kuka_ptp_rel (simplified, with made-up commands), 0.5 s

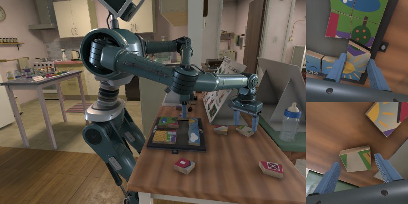R joints 72 15 -79 50 -107 76 -5, 618 -121 39, 10 8 -99, -63 78 0, 71. L joints 93 6 -114 102 -92 67 -86, 355 -31 55, 1 0 -100, 3 100 0, 42. Torso joints 401. Base. Camera 319 -878 405, -13 94 -32, 99 13 -5

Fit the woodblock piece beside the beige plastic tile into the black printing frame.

R: PTP_REL {A1 -0.82, A2 -0.54, A3 -0.23, A4 -1.23, A5 -0.24, A6 -1.13, A7 -0.56}
L: PTP_REL {A1 -1.77, A2 -0.70, A3 -2.38, A4 -1.33, A5 -1.86, A6 -2.24, A7 0.21}
L: GRIP(39.8)
SET_torso({t1 1.8})
